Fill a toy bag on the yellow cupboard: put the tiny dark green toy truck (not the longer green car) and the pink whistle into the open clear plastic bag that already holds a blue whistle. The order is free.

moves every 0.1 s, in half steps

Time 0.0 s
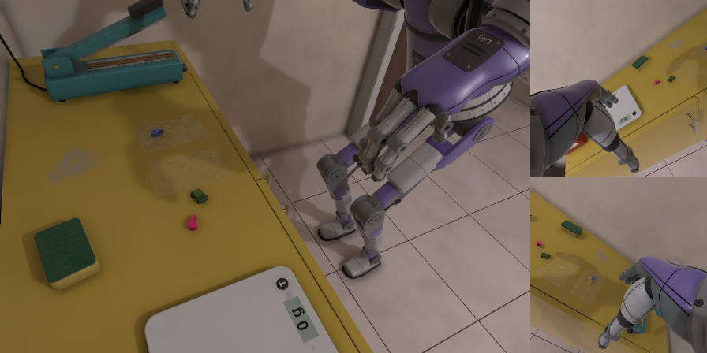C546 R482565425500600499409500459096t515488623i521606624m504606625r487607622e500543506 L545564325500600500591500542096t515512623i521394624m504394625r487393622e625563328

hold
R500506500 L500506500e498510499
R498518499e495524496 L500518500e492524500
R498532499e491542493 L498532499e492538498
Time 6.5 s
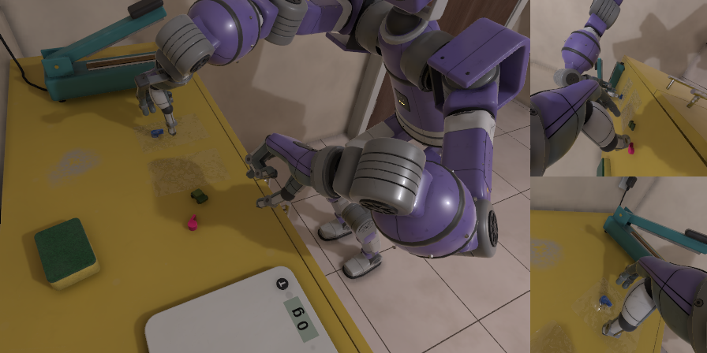C546 R452612396500600501433499574074t515502624i523591626m507591625r490540566e513572439 L503601341441581504528525408023t515480624i515427625m506457575r490460566e589613333

L468508510489534511500
L468508512489534511500
L468508512489534511500
L468508510489534511500
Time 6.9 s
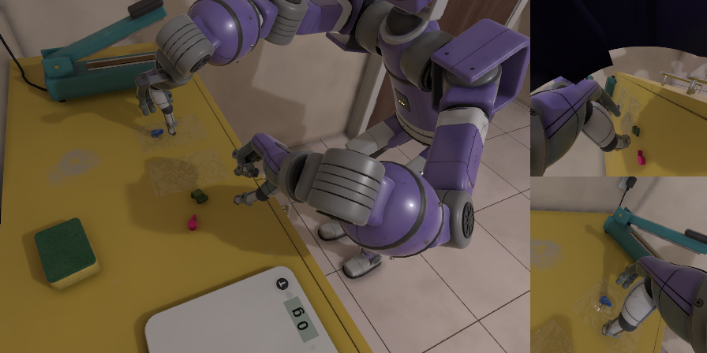C546 R452612396500600501433499574074t515502624i523591626m507591625r490540566e513572439 L496603343437577513502519402023t515480624i515427625m506457575r490460566e579610336

L466508509489534511500
L466508509489536511500
L466508509489536511500
L468508510489534511500
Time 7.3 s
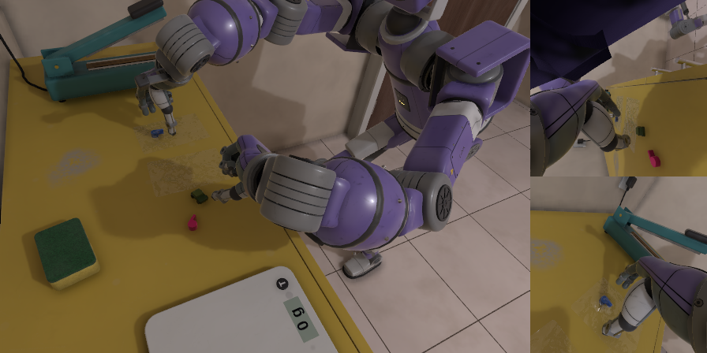C546 R452612396500600501433499574074t515502624i523591626m507591625r490540566e513572439 L489605346436573525475510404023t515480624i515427625m506457575r490460566e568604340

L466508511489534511500e455450521
L466510509489532511500e456444523
L468518510491528510500e459452528
L472528511494520507500
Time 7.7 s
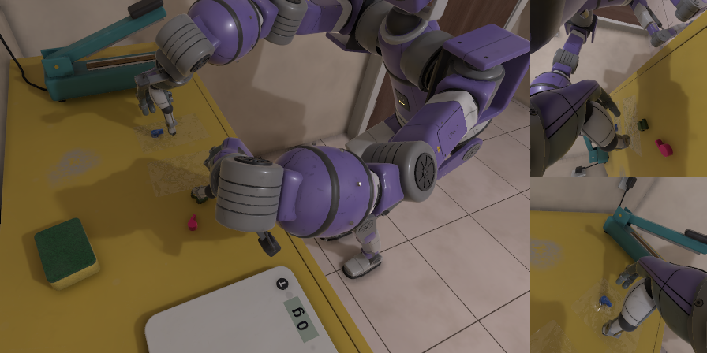C546 R452612396500600501433499574074t515502624i523591626m507591625r490540566e513572439 L482608349437570534454501411023t515480624i515427625m506457575r490460566e558593345

L479532509495510503500
L488528505
L495518503
R501500498
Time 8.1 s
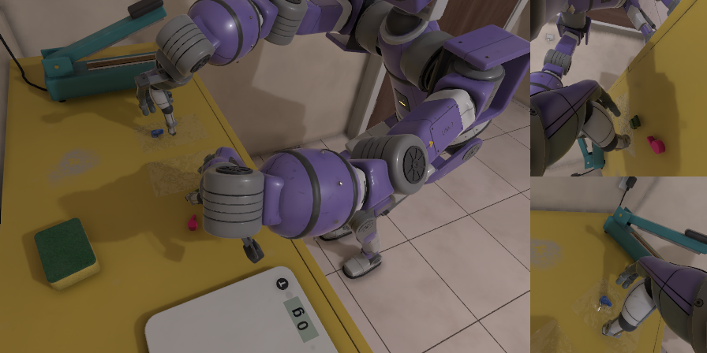C546 R452612396500600501433499574074t515502624i523591626m507591625r490540566e513572439 L480613350437570535451500413023t515480624i515427625m506457575r490460566e555593348

hold
R500500500
R499504502
R499518502500506500500
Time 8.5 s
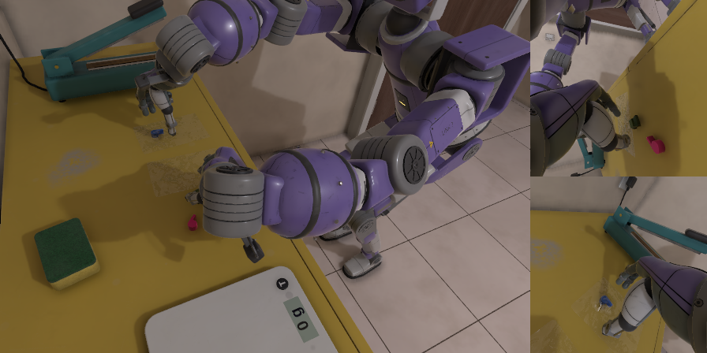C546 R452613397500600501433499574074t515502624i523591626m507591625r490540566e513572439 L480612350437570535451500413023t515480624i515427625m506457575r490460566e555593348

R499532504500510500500
R499530502
R499520502
R500516500
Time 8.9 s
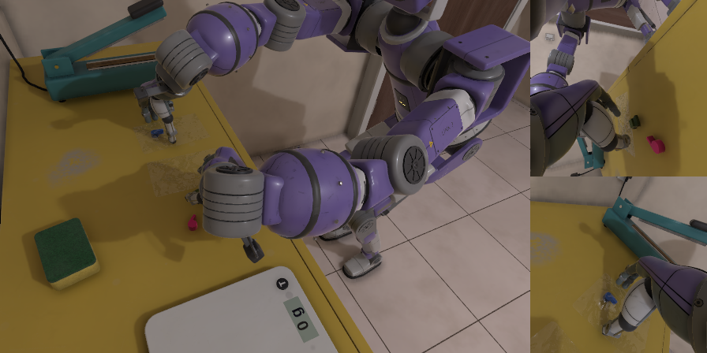C546 R452618397500600501436499577074t515502624i523591626m507591625r490540566e513575438 L480612350437570534451500413023t515480624i515427625m506457575r490460566e555593348

R501514498
R500508500
hold
hold
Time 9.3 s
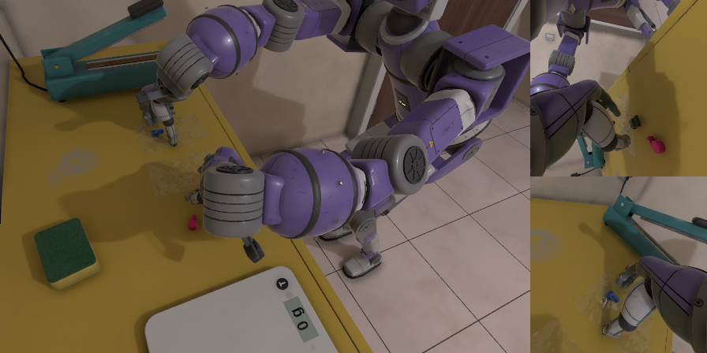C546 R452620397500600501436499577074t515502624i523591626m507591625r490540566e512576439 L480612350437570535451500413023t515480624i515427625m506457575r490460566e555593348

hold
R500504500
R500506500
hold
hold
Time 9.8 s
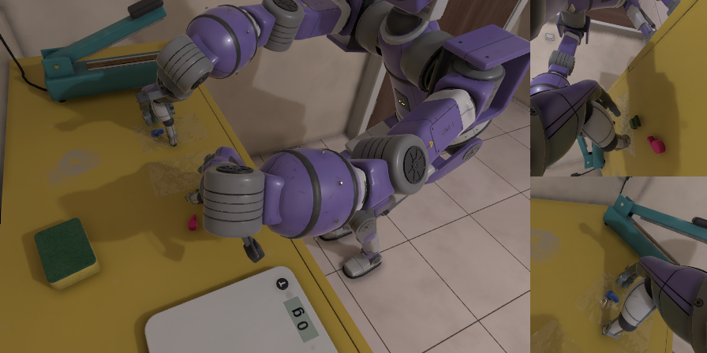C546 R452620397499600501436499577074t515502624i523591626m507591625r490540566e512576439 L480612350437570535451500413023t515480624i515427625m506457575r490460566e555593348

Rt500503500m500499500
Rt500509500i500497500m500496500r500500498
Rt500515500i500494500m499493500r500500497
Rt500516500i500493500m499492500r500500497
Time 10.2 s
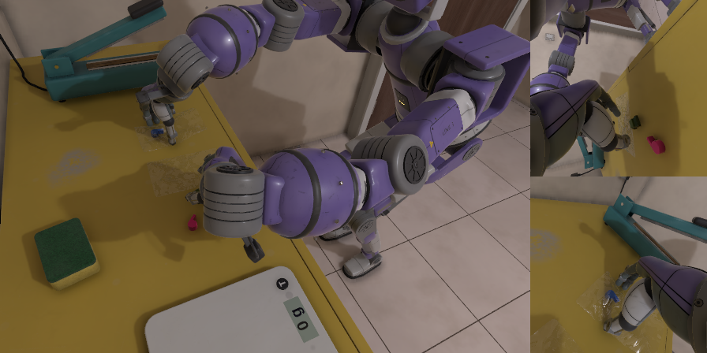C546 R452620397500600501436499577062t515510624i523587626m506586625r490540564e512576439 L480612350437570535451500413023t515480624i515427625m506457575r490460566e555593348

Rt500511500i500494500m500494500r500500497 L498500499
Ri500495500m500495500r500500497
Rt501503500i500496500r500500497
hold
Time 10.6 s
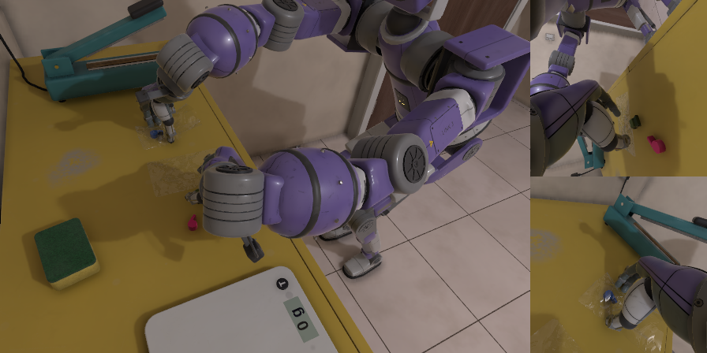C546 R452620397500600500436500577052t515514624i523583626m506580625r490540560e512576439 L480612350437570535451500413023t515480624i515427625m506457575r490460566e555593348

Rt500502500i500497500r500501499
Rt500501500i500498500m500499500
Rt501500500i500499500m500501500r500500502
Rt500498500i500501500m500502500r500499505
Rt500497500m500503500r500499506
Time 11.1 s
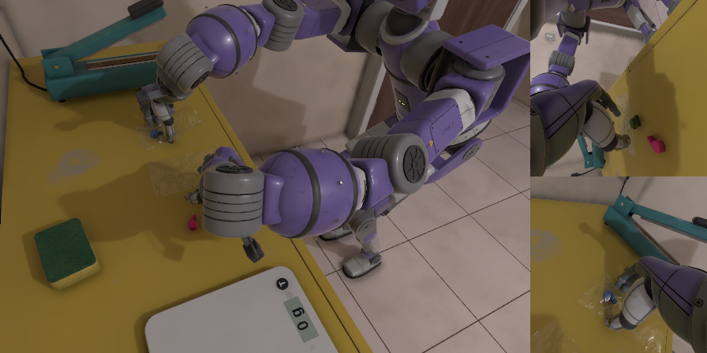C546 R452620397500600500436499577053t515514624i524582626m506581625r490540563e512576439 L479612350437570535451500413023t515480624i515427625m506457575r490460566e555593348

Rt500496500
Rt501496500
hold
Rt501497500
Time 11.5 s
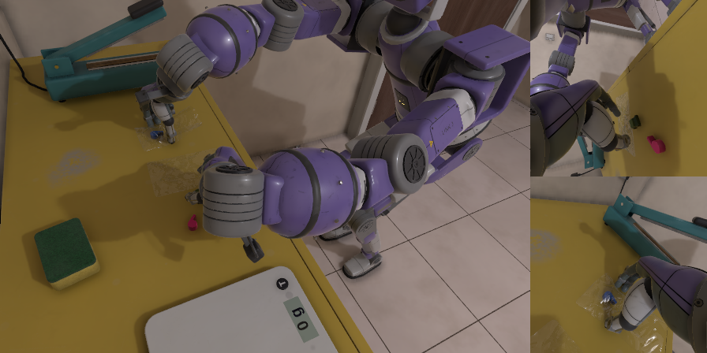C546 R452620397500600501436499577057t515511624i524583625m506582625r490540566e512576439 L479612350437570535451500413023t515480624i515427625m506457575r490460566e555593348

hold
hold
hold
L503520503
L504536507
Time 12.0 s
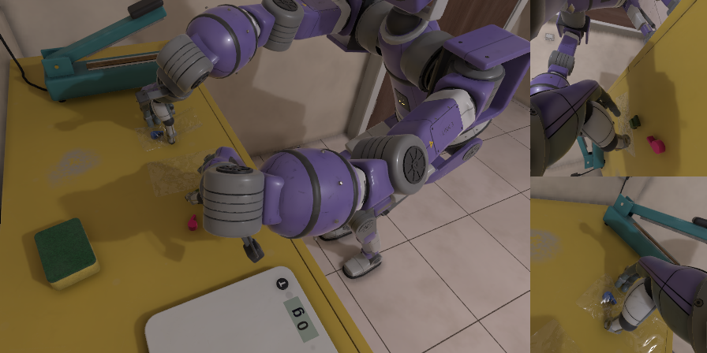C546 R452620397499600501436499577058t515510624i524583625m506582625r490540566e512576439 L480614350437570534451499413023t515480624i515427625m506457575r490460566e556594347

L500538506
Rt501500501 L497528503
L498518501
hold
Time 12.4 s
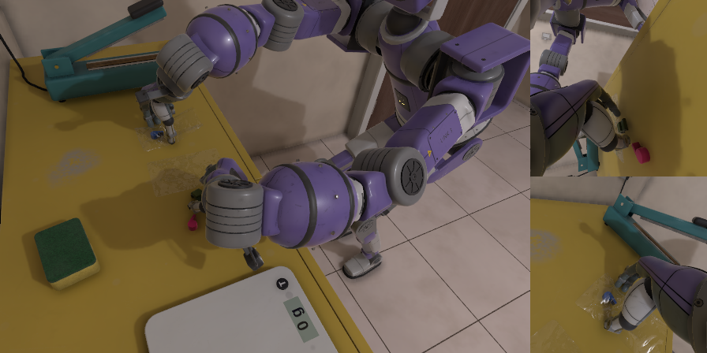C546 R452620397500600500436499577058t515510625i524583626m506582625r490540566e512576439 L480620351437570535451500413023t515480624i515427625m506457575r490460566e557599347

L498502499
hold
Rt500502500i500498500m500499500
Rt500507500i500496500m500496500r500500498 Lt500498500i499502500
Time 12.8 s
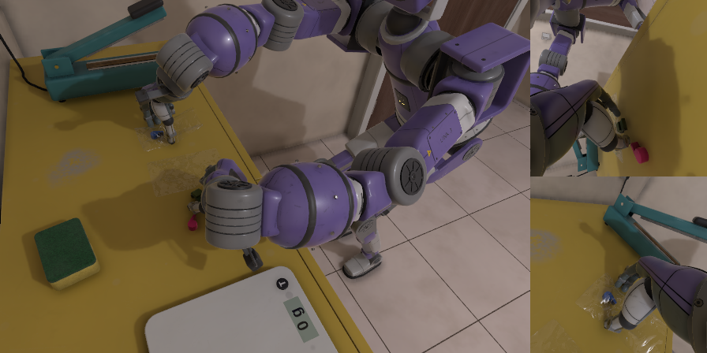C546 R452620397500600500436500577057t515510625i524582626m506582625r490540566e512576439 L480620351437570535451500413023t515479624i515427625m506457575r490460566e557599347

Rr500500497 Lt500496500i499504500
Rt500507499i500497500m500497500 Li500504500
Rt500505499i500497500m500498500r500500497 Lt500497500i500505500
Rr500500497 Lt500497500i500504500
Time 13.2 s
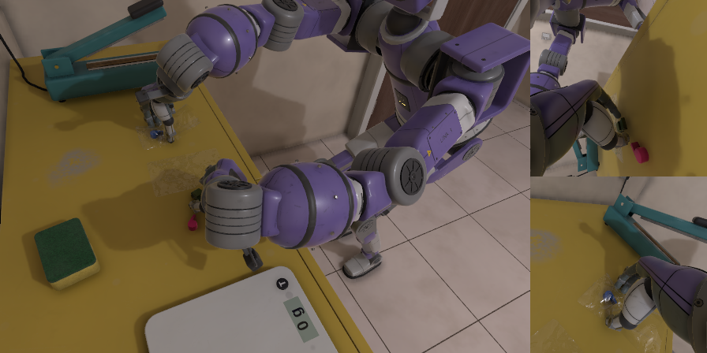C546 R452620397500600500436499577049t515515624i524580626m506578625r490540562e512576439 L480620351437570535451500413017t515476624i515431625m506457575r490460566e557599347

Ri500497500m500498500r500501498 Li500505500
Rt500502500 Lt500499500i500502500m500500499
Rt500501500r500501501 Lt500495499i501506498m500500497r500500498
Rr500500502 Li501506498r500500497
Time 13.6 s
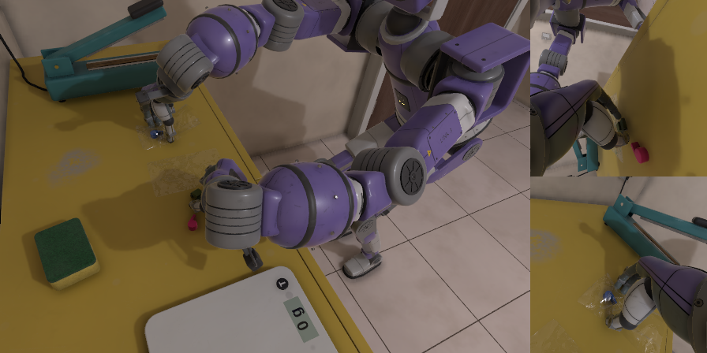C546 R452620397499600501436499577048t515515624i524579626m506576625r490541561e512576439 L480620351437570535451500413015t515475624i515433625m506457573r490460565e557599347

Rr500500502 Lt500493499i501507499m500500497r500500497
Rr500500502 Lm500500497r500500497
Lm500500497r500500497
Rr500500501 Li501507498m500500497r500500497
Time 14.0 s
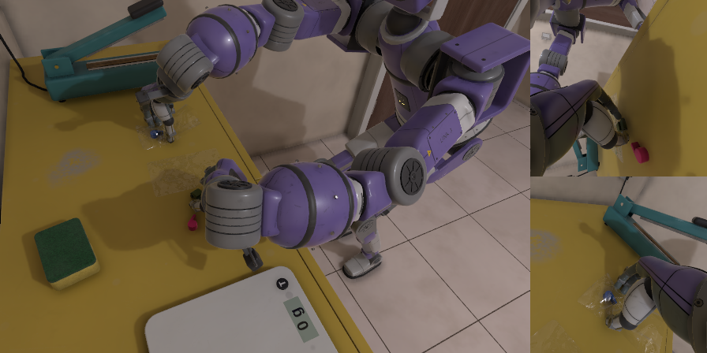C546 R452620397499600501436499577048t515514624i524579626m506576625r490541563e512576439 L480620351437570535451500413015t515474624i515433626m506457569r490459561e557599347

Rr500499501 L500500500m500500497r500500497
L500490500
Rt500501500 L500478500t501493499m500499497r500499498
L504468507499494502500
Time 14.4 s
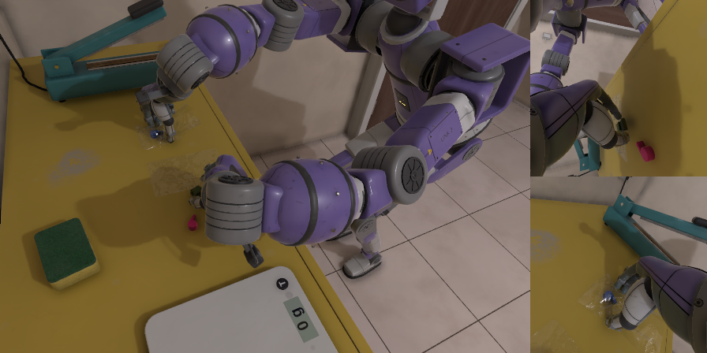C546 R452620397499600501436499577048t515514624i524579626m506576625r490540564e512576439 L480617351437570534452499412015t515475624i515433625m507456565r490459558e557598347

L510466515501486502500
Rr500500501 L518476526501476504500
L525484536503468505500
L530490541503464505500
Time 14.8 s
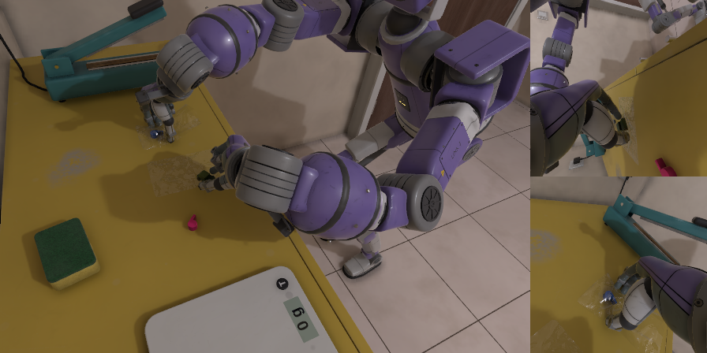C546 R452620397499600501436499577048t515514624i524579626m506576625r490540565e512576439 L484612357430568521470498405015t516474624i515433625m507456565r490459558e566608342

L530492543503464505500
L529492545503464505500e565542483
L527492547504464507500
L521494551502466507500
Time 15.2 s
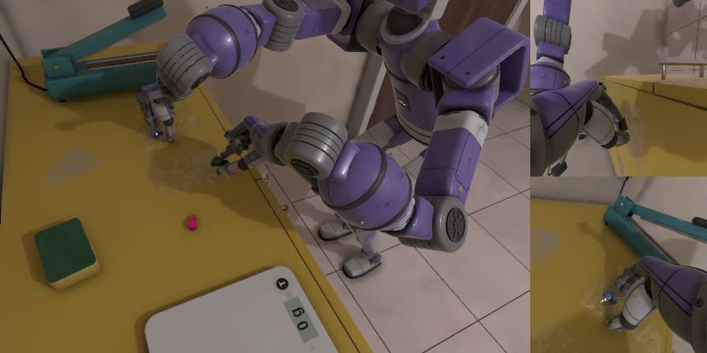C546 R452620397499600501436499577048t515514624i524579626m506576625r490540565e512576439 L489610366424565502496499400015t516474624i515433625m507456565r490459558e580618339

L515498560501466504500
L511500565501464504500
L511502567501464504500
L508502569499466504500
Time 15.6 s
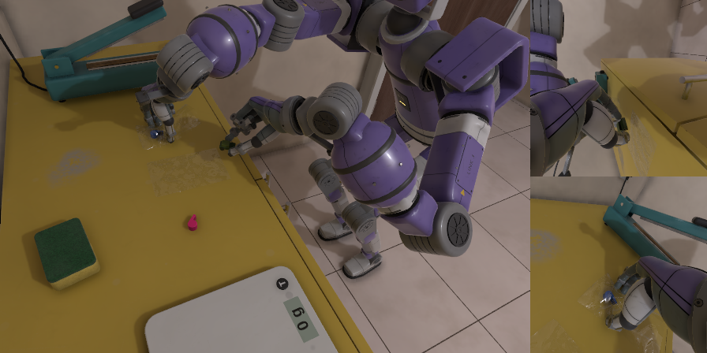C546 R452620397499600501436499577048t515514624i524579626m506576625r490540565e512576439 L492610378424562481523498403015t516474624i515433625m507456565r490459558e584622339

L508502569499466504500
L508502569501464504500
L506502568500464506500
L497500570498468506500
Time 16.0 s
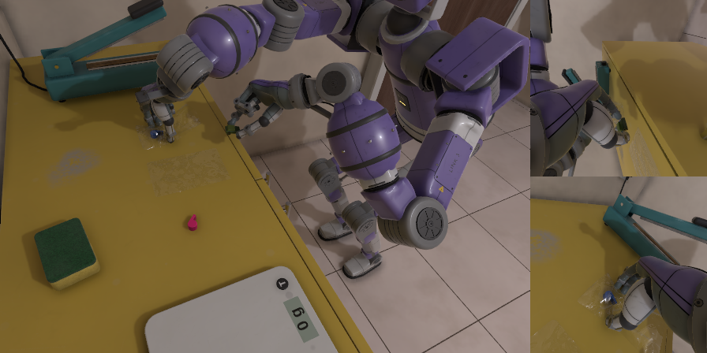C546 R452620397499600501436499577048t515514624i524579626m506576625r490540565e512576439 L493610392429559462546499411015t516474624i515433625m507456565r490459558e576625345

L490500576498474506500
L478502581496482505500
L470504581496488505500
L472502565496492505500
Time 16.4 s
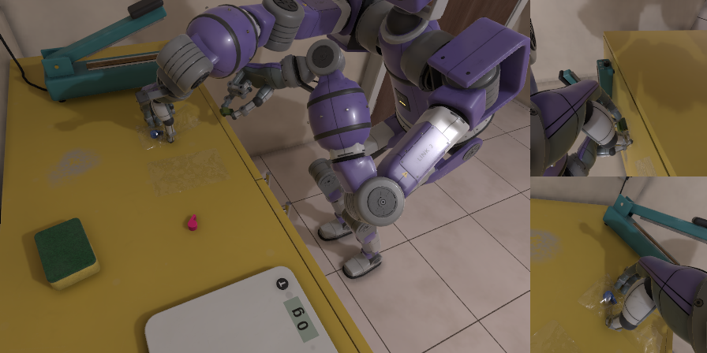C546 R452620397499600501436499577048t515514624i524579626m506576625r490540565e512576439 L488610408432556452557499418015t516474624i515433625m507456565r490459558e561627358

L480502549497494503500
L491500525
hold
hold
hold
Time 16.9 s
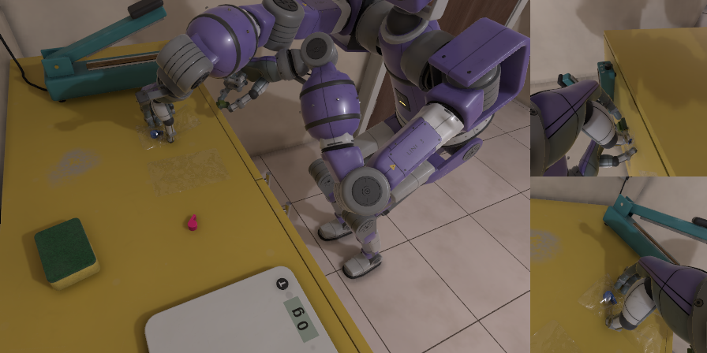C546 R452620397499600501436499577048t515514624i524579626m506576625r490540565e512576439 L487610413433555450559499419015t516474624i515433625m507456565r490459558e556626363

L498502499
L498500499499500502500
L499496504492500512500
L498492508486500521500
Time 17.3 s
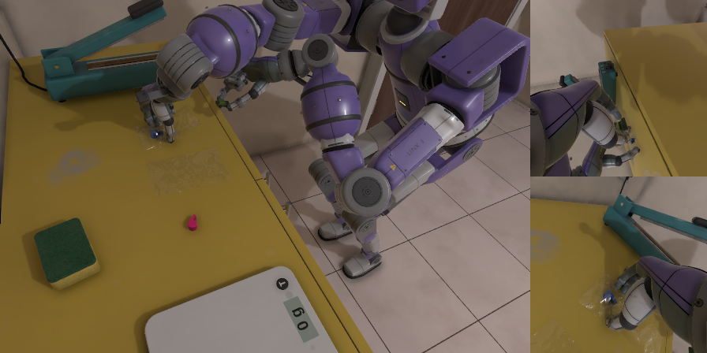C546 R452620397499600501436499577048t515514624i524579626m506576625r490540565e512576439 L486610413430549449559499419015t516474624i515433625m507456565r490459558e556627363

L497490510482500526500
L497490510482500526500
L498494506487500517500
hold
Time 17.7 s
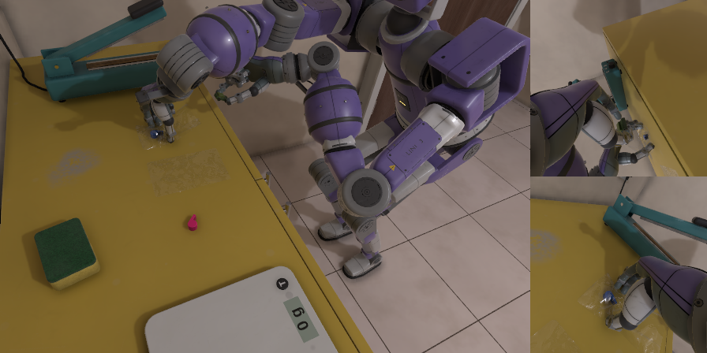C546 R452620397499600501436499577048t515514624i524579626m506576625r490540565e512576439 L486607415424533444559500419015t516474624i515433625m507456565r490459558e557628363

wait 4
L499500498
hold
hold
L498502499
hold
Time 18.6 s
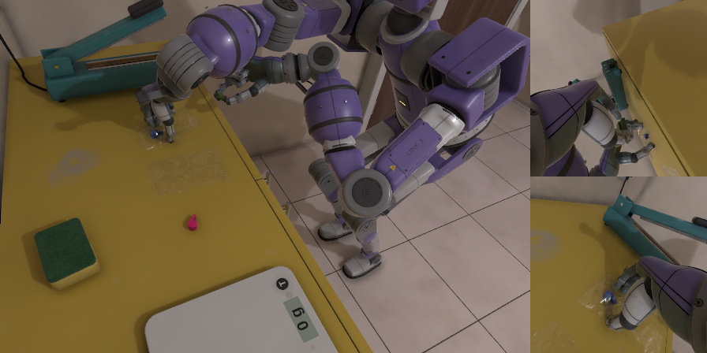C546 R452620397499600501436499577048t515514624i524579626m506576625r490540565e512576439 L486607414424533444559500419015t516474624i515433625m507456565r490459558e558628363

L498502499500502500500
L496502493501506496500
L492506483504512493500
L487510473508518488500
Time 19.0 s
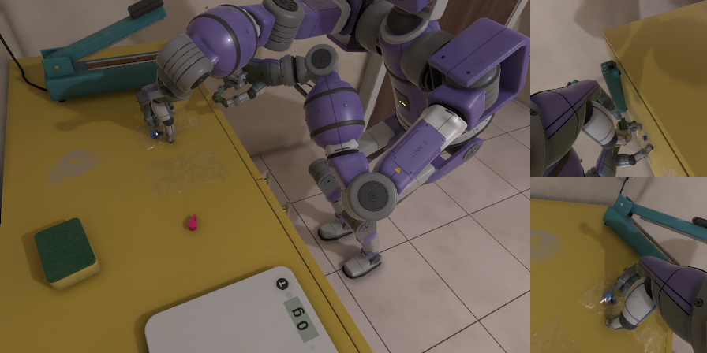C546 R452620397499600501436499577048t515514624i524579626m506576625r490540565e512576439 L484608412422536449554499416015t516474624i515433625m507456565r490459558e559627360

L482512466509524484500
L479512463508526486500
L474512466508522488500
L470512475506512493500
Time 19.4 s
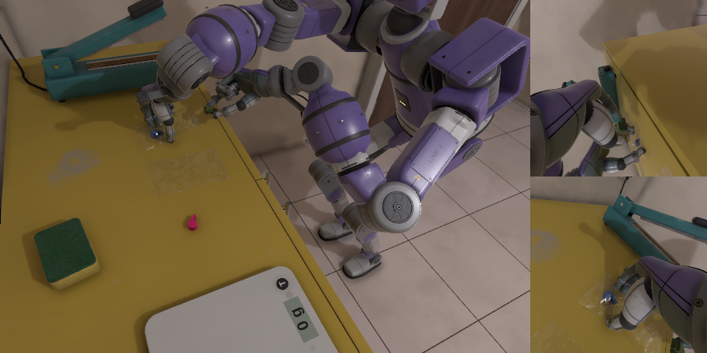C546 R452620397499600501436499577048t515514624i524579626m506576625r490540565e512576439 L480611406419546464540499408015t516474624i515433625m507456565r490459558e566624351

L464512482
L466516489
L469514492
L479510494
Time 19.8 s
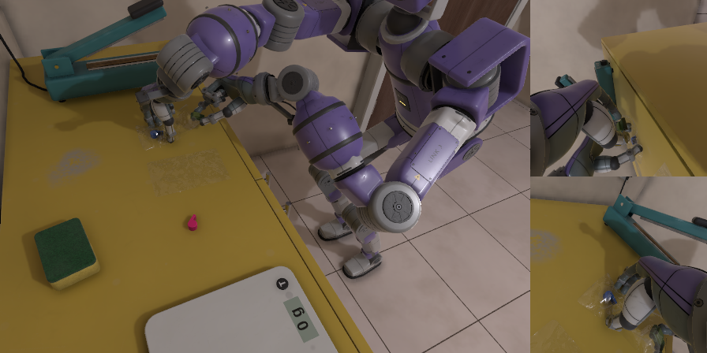C546 R452620397499600501436499577048t515514624i524579626m506576625r490540565e512576439 L473614403419547465539500408015t516474624i515433625m507456565r490459558e566624351

L485506496
hold
hold
hold
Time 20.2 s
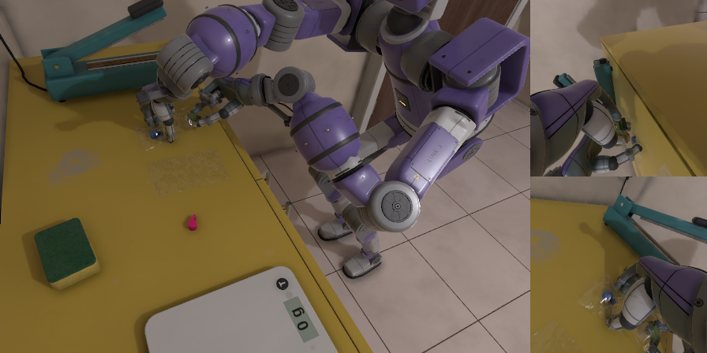C546 R452620397499600501436499577048t515515624i524579626m506576625r490540565e512576439 L472614403419547465539500408015t516474624i515433625m507456565r490459558e565624351

hold
hold
hold
hold
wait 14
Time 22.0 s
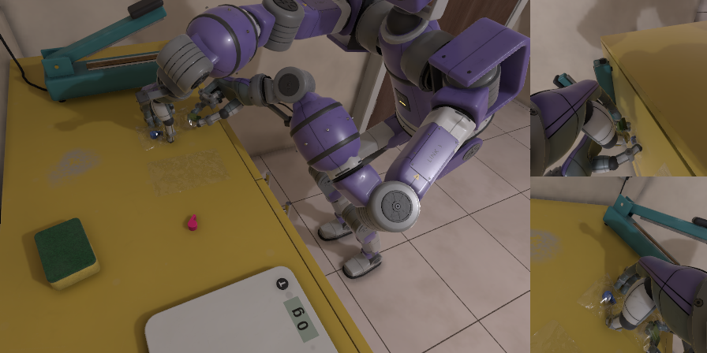C546 R452620397499600501436499577048t515515624i524579626m506576625r490540565e512576439 L472614403419547465539500408015t516474624i515433625m507456565r490459558e565624351

hold
hold
hold
hold
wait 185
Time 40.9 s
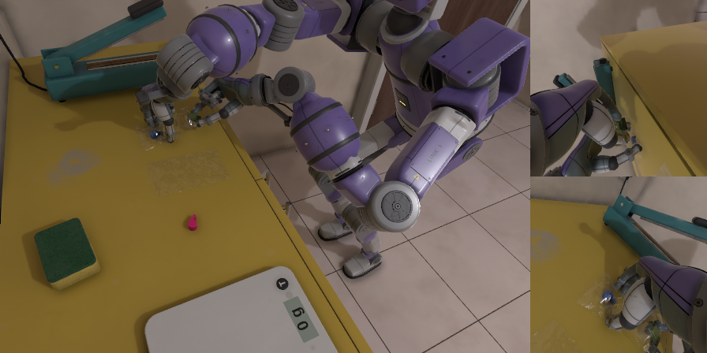C546 R452620397499600501436499577048t515515624i524579626m506576625r490540565e512576439 L472614403419547465539500408015t516474624i515433625m507456565r490459558e565624351

L498512499502500494500
L496520499503500488500
L492524498506500487500
L490520497505500491500
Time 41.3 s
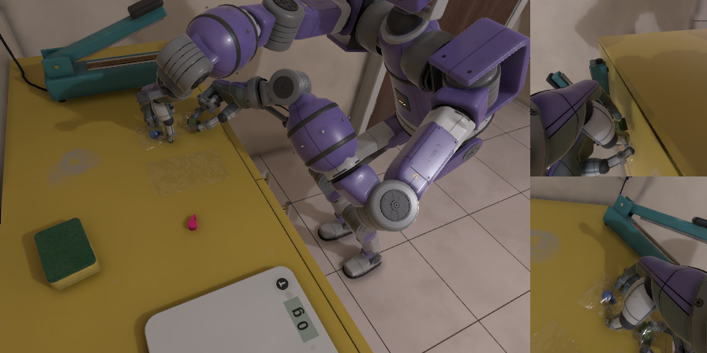C546 R452620397499600501436499577048t515515624i524579626m506576625r490540565e512576439 L471618403422553467539500408015t516475624i515433625m507456565r490459558e565623352

L494514498
L496508499501500498500
hold
hold
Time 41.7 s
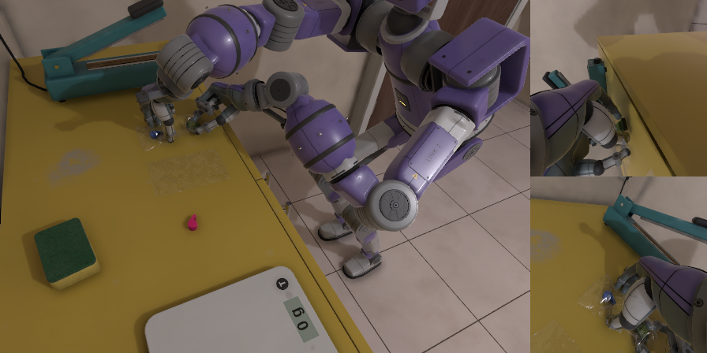C546 R452620397499600501436499577048t515515624i524578626m506576625r490540565e512576439 L471619403423554467539500408015t516475624i515433625m507456565r490459558e564624352

hold
Lr500499500
Lt500496499i500504499m500500502r500500502
Lt500501500i500498500m500500504r500501506
Lt500503500i500495500m500501508
Lt499504500r500501505
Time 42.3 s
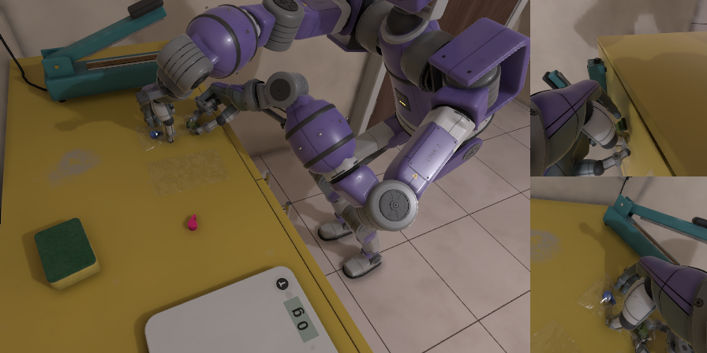C546 R452620397499600501436499577048t515515624i524578626m506576625r490540565e512576439 L471619403423554467539500408017t516476624i515431625m507456569r490459563e564624352

Li500496500m500500505r500501503
Lr500500502
Li500499500r500500501
Lt499502500
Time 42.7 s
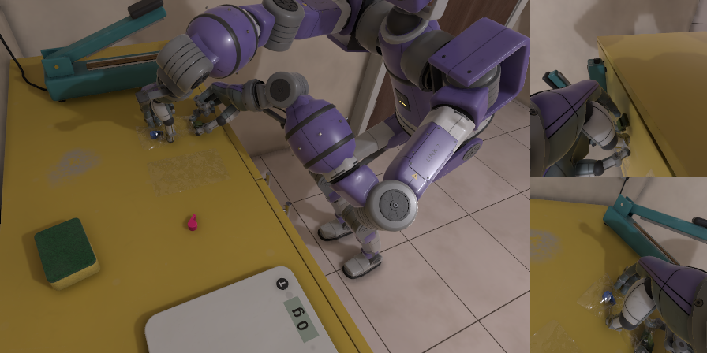C546 R452620397499600501436499577048t515515624i524578626m506576625r490540565e512576439 L471619403423554467539500408021t515478624i515428625m507456574r490460566e564624352

hold
hold
L500500500i499500501
L504500501t500497500i500502500
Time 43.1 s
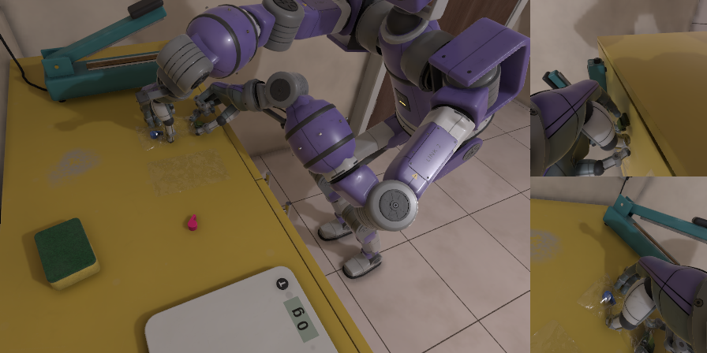C546 R452620397499600501436499577048t515515624i524578626m506576625r490540565e512576439 L471619403423554467539500408021t515478624i515428625m507456574r490460566e564624352

L509498505t501492499i501506499m500500497r500500497
L516496509t501493499i501505499
L522492510t500503500i500498500m500500501r500500501
L532486513499498504500t499506501i499496501
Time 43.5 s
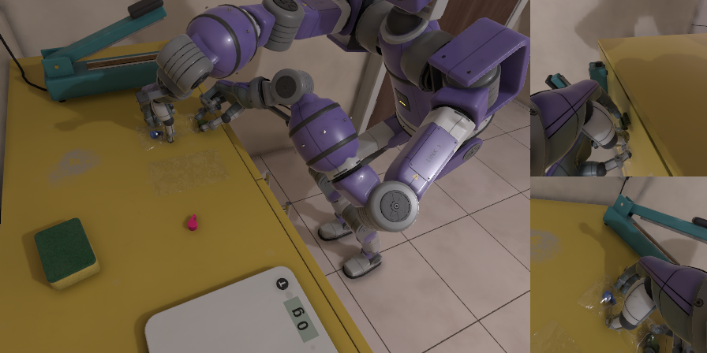C546 R452620397499600501436499577048t515515624i524578626m506576625r490540565e512576439 L474618405423554467539500408015t515474624i516431625m507456572r490460564e565624352

L538480514496494507500
L541474516495488511500t500502500
L543468518494486513500
L536470514495486509500t500499500i500501500
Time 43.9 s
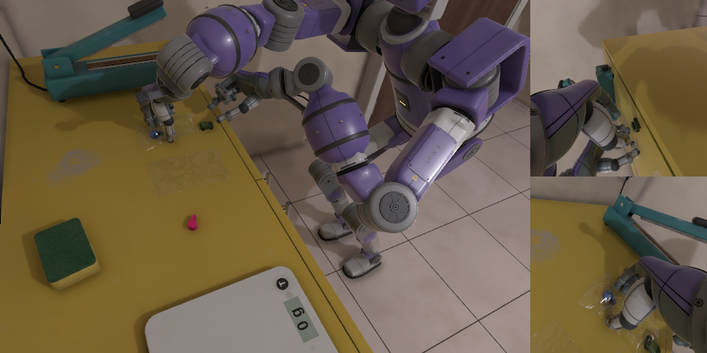C546 R452620397499600501436499577048t515515624i524578626m506576625r490540565e512576439 L483612408421547460545500411022t515479624i515427626m507456574r490460566e565626353

L523478508496488505500
L512488503497494503500
L504496501
hold
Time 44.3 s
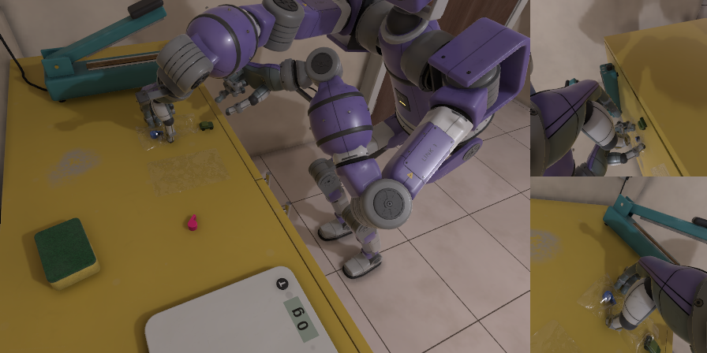C546 R452620397499600501436499577048t515515624i524578626m506576625r490540565e512576439 L486609409422544455550500413021t515478625i515428626m507456574r490460566e563625354

hold
hold
L492506498500502500500t500497500i500505500
L485510494499506502500t500495500i500507500
L476518489499510502500t500495500i500507500
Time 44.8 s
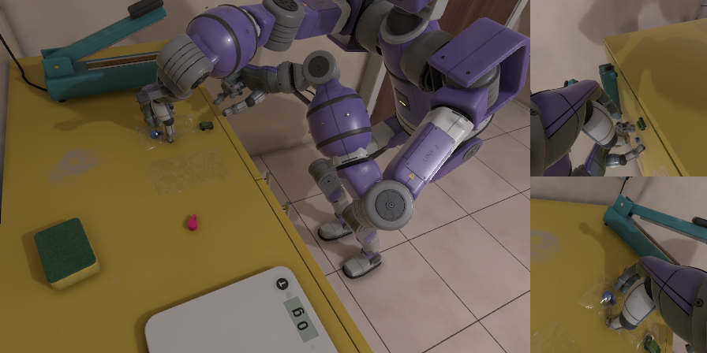C546 R452620397499600501436499577048t515515624i524578626m506576625r490540565e512576439 L484610408421543457547500412015t515474625i515433626m507456574r490460566e564625354

L470522488499512502500t500495500i500507500
L468526487499514502500t500495500i501507500
L468524487499512502500t500495500i501507500
L466518489500508500500t500495500i501507500
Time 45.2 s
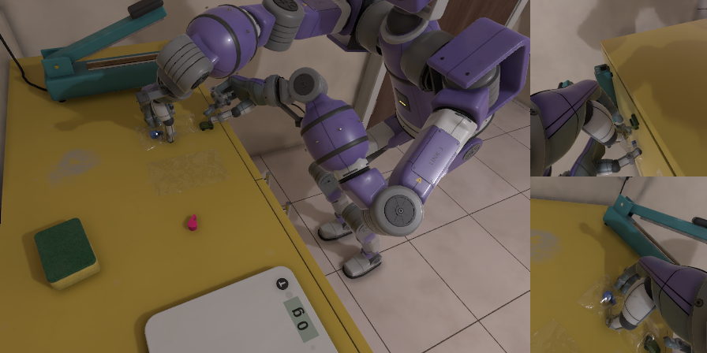C546 R452620397499600501436499577048t515515624i524578626m506576625r490540565e512576439 L477615406417542464540500408004t515468625i516442626m507456574r490460566e568626351

L466512489t500495500i501507500
L468508489t500495500i501507499
L470508490t500495500
L474506491t500495500
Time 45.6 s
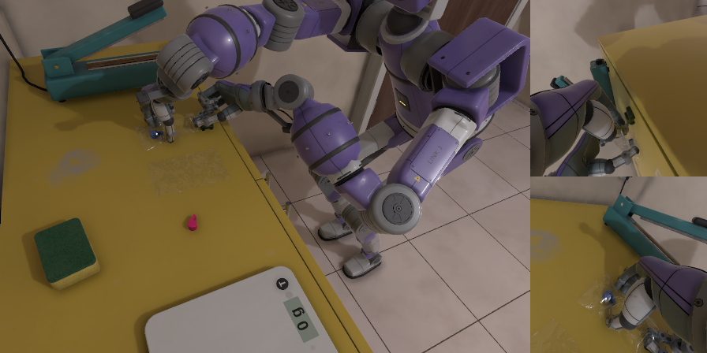C546 R452620397499600501436499577048t515515624i524578626m506576625r490540565e512576439 L471617403417543465539500408000t515463625i517449625m507456574r490460566e567625351

L475504491t500495500
L481504493t500498499
L486502496t501493498i501507498m500500499r500500498
Lt500495498i500506498m500500497r500500497
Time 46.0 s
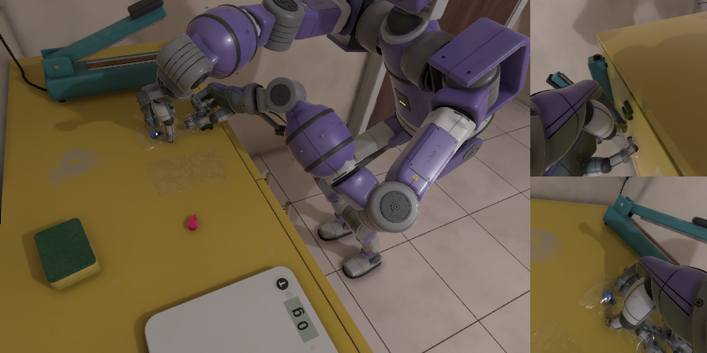C546 R452620397499600501436499577048t515515624i524578626m506576625r490540565e512576439 L467617402417543465539500408000t515460624i517449626m507456573r490460565e566625352

L496500499t500493498i501507498r500500497
Lt501492497i502508497m500500497r500500497
Lt501490497i502508497m500500497r500500497
Li501508497m500500497r500500497
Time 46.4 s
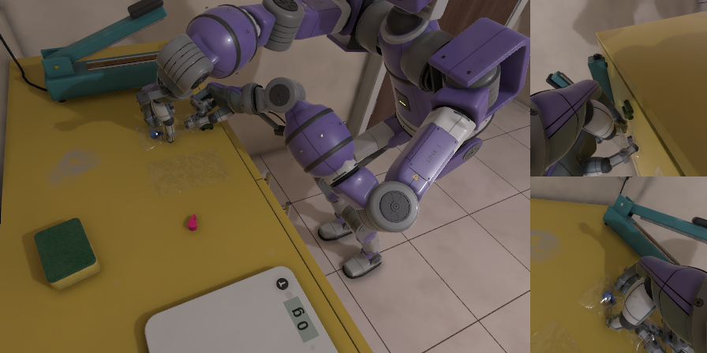C546 R452620397499600501436499577048t515515624i524578626m506576625r490540565e512576439 L467617402417543465539500408000t515460624i518450625m507456569r490460561e565625352

Lm500500497r500500497
L498502499m500500497r500499498
L492502498m500500497r500499498
L487502494t501493498i501507498m500499498r500499499
